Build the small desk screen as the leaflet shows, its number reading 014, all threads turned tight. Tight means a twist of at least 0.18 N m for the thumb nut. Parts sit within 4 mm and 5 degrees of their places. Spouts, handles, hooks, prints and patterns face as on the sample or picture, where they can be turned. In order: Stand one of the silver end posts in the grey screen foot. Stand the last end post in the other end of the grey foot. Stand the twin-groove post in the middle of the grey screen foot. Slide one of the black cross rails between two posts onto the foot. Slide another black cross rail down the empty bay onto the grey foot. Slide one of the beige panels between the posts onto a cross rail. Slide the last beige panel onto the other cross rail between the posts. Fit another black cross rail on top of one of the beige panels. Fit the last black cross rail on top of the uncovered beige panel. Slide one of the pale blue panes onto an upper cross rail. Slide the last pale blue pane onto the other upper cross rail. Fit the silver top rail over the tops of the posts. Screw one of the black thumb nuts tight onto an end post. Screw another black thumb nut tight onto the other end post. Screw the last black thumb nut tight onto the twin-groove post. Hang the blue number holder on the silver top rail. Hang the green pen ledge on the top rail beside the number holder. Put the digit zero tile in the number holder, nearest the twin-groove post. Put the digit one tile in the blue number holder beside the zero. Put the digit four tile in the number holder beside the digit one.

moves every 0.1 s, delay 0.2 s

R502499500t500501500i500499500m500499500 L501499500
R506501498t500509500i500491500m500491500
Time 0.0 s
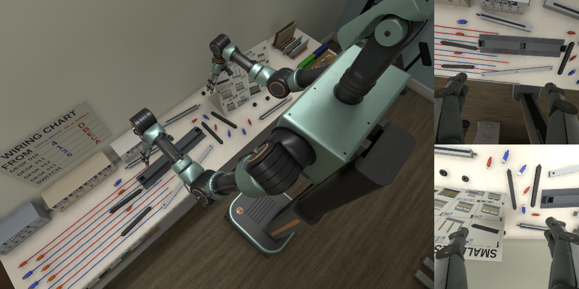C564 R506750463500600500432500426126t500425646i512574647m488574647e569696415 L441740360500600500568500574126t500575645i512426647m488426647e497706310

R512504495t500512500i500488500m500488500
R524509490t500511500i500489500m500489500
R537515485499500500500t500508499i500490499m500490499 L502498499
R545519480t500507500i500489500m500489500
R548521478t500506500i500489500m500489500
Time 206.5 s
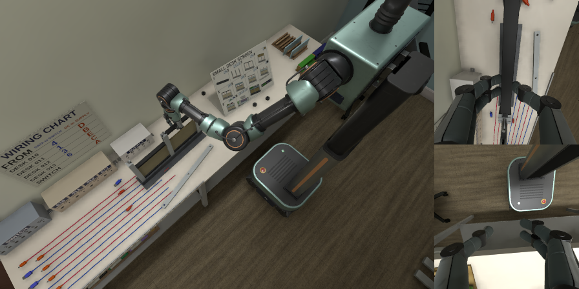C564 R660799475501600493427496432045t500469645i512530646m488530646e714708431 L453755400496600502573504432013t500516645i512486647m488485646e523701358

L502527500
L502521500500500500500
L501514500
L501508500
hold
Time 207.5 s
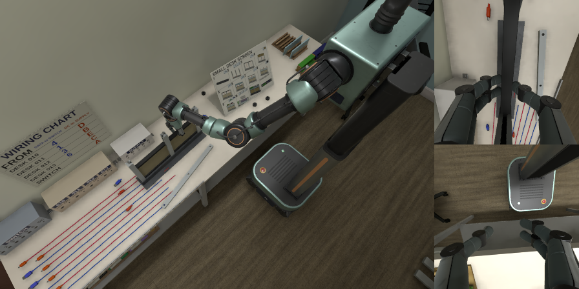C564 R660799475501600493427496432045t500469645i512530646m488530646e714708431 L453771400498600504574504432013t500516645i512486647m488485646e525705364

Lt500501500i500499500m500499500
L501498500t500502500i500498500m500498500
Lt500503500i500497500m500497500
L501497500t500504500i500496500m500496500
L501491499t500507500i500492500m500493500
L503485499
L511481499
L523481500m500498500
L537485500
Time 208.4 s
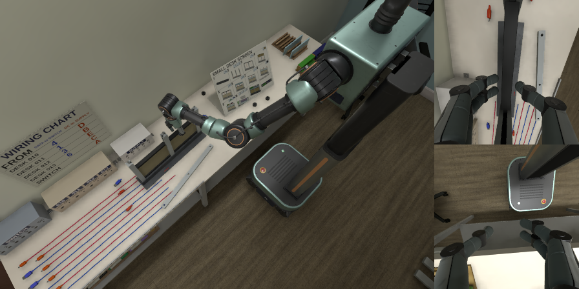C564 R660799475501600493427496432045t500469645i512530646m488530646e714708431 L453767400498600504574504432029t500524645i512477647m488478646e525704362

L550491500
L556496501
L558497503
L556497511
L551497520
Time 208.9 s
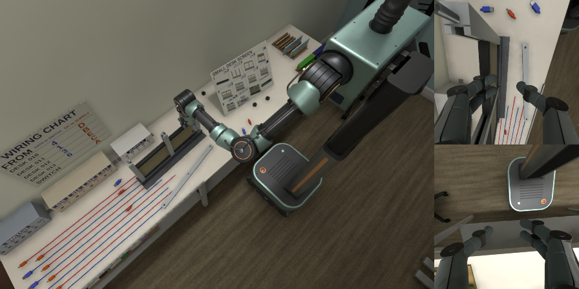C564 R660799475501600493427496432045t500469645i512530646m488530646e714708431 L472762401498600503573504432033t500526645i512475647m488476646e532703344

L544497533
L536497541
L530497542
L524497534
L515498520
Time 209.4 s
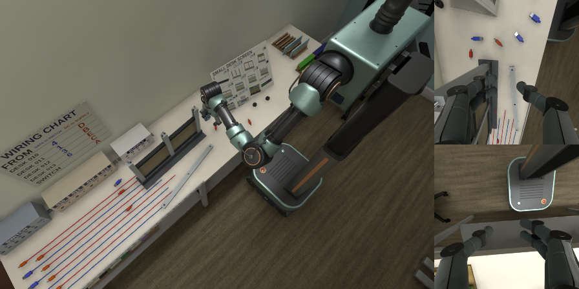C564 R660799475501600494427496432045t500469645i512530646m488530646e714708431 L497760413498600504573504432033t500526645i512475647m488476646e543713347

L507499508
hold
L500500500
L500500500
hold
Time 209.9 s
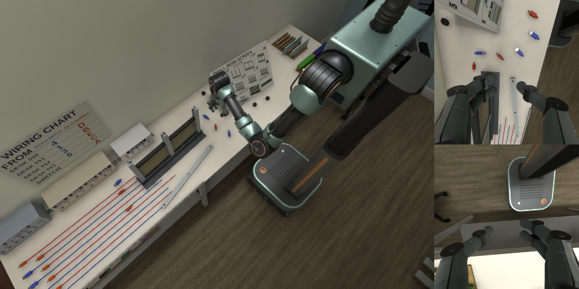C564 R660799475501600493427496432045t500469645i512530646m488530646e714708431 L504760423498600503574504432033t500526645i512475647m488476646e550722359

hold
hold
hold
L500500499
hold
hold
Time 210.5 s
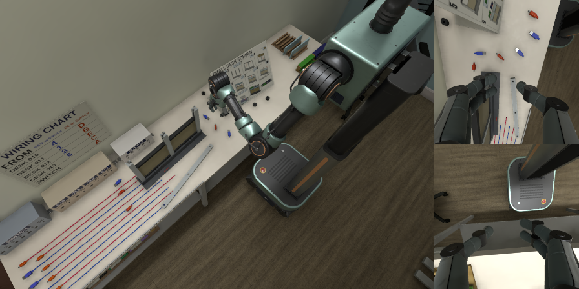C564 R660799475501600493427496432045t500469645i512530646m488530646e714708431 L504760423498600503573504432033t500526645i512475647m488476646e550722360

hold
B500497498
B499487491
B498473482
B496459473
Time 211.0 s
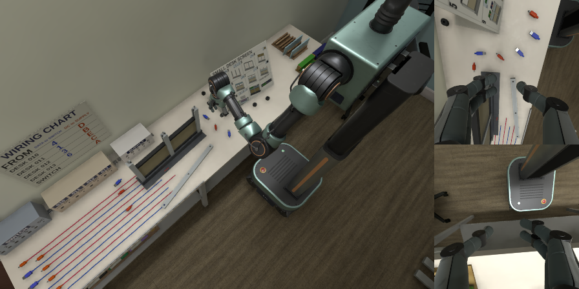C564 R660799475501600493427496432045t500469645i512530646m488530646e714708431 L504760423498600504573504432033t500526645i512475647m488476646e550722360

B495449466
B494442461
B493437457
B493436457
B493442460
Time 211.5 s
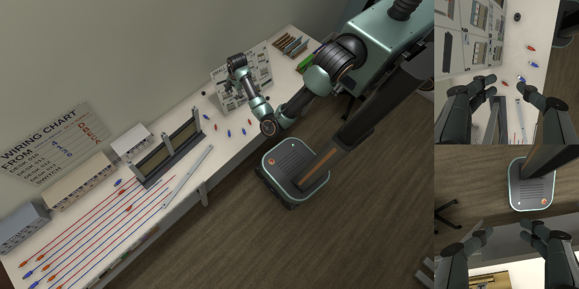C564 R689799488500600493419496441045t500469645i512530646m488530646e734708436 L527760455499600504565504424033t500526645i512475647m488476646e564722382

B494448464
B495458471
B497469479
B499483488
B501493495
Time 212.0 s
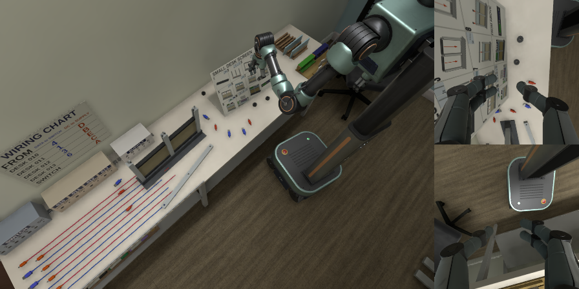C564 R722799496499600493412495452045t500469645i512530646m488530646e760708439 L557760485499600504554504416033t500526645i512475647m488476646e584722409

B503489492
B505475483
B507460473
B509448465
B510440460
